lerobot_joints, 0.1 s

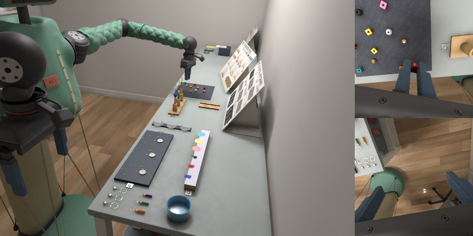R joints 18 109 -5 123 112 -91 30, 507 -538 1192, 0 0 -100, 0 -100 0, 110. L joints 65 93 -69 112 -91 87 0, 570 649 972, 0 1 -100, -34 -94 0, 12. Torso joints 654. Base. Camera 834 -859 1526, -18 86 -48, 97 23 4
{"right_j1.pos": 18.3, "right_j2.pos": 108.5, "right_j3.pos": -5.4, "right_j4.pos": 123.4, "right_j5.pos": 112.2, "right_j6.pos": -91.3, "right_j7.pos": 29.8, "right_grip.pos": 100, "left_j1.pos": 65.3, "left_j2.pos": 92.6, "left_j3.pos": -68.6, "left_j4.pos": 112.5, "left_j5.pos": -90.6, "left_j6.pos": 86.6, "left_j7.pos": 0.1, "left_grip.pos": 11, "t1.pos": 654.3, "forward.pos": 0.0, "left.pos": 0.0, "turn_left.pos": 0.0}

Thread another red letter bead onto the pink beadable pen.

{"right_j1.pos": 18.3, "right_j2.pos": 108.5, "right_j3.pos": -5.4, "right_j4.pos": 123.4, "right_j5.pos": 112.2, "right_j6.pos": -91.3, "right_j7.pos": 29.8, "right_grip.pos": 100, "left_j1.pos": 66.9, "left_j2.pos": 91.3, "left_j3.pos": -65.8, "left_j4.pos": 115.9, "left_j5.pos": -89.4, "left_j6.pos": 90.9, "left_j7.pos": 8.4, "left_grip.pos": 8, "t1.pos": 654.3, "forward.pos": 0.0, "left.pos": 0.0, "turn_left.pos": 0.0}
